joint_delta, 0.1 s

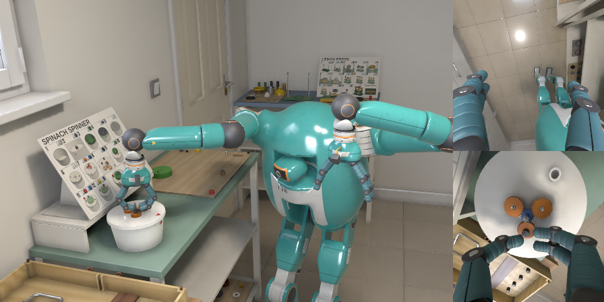R joints 126 0 109 76 80 88 -11, 588 -341 127, 3 -8 -100, -78 62 -7, 13, tips 0 -16 130, 12 14 130, -12 14 130. L joints 109 86 -57 117 -64 105 -28, 390 260 234, 0 0 -100, 0 -100 0, 126, tips 0 75 145, 12 -74 147, -12 -74 147. Torso joints 433. Base. Camera 1535 647 775, -78 -52 -33, -54 84 -5

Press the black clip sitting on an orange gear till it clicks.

R506481501539501498480499t500499500i500500500m500500500 B500500500
